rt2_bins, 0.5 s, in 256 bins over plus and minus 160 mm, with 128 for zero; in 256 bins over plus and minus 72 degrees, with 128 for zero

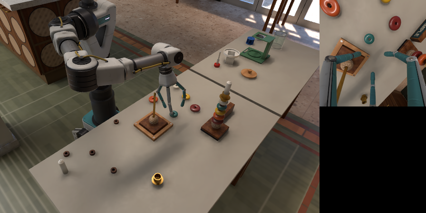R 560 -55 105, 27 1 -96, 96 -6 26, 83, tips 0 -48 199, 41 24 199, -41 24 200. Base. Camera 912 -789 864, -37 63 -68, 84 54 5

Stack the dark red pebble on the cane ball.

0 156 213 120 129 145 109 133 128 128 128 128 128 128 128 128 128 128 128 128
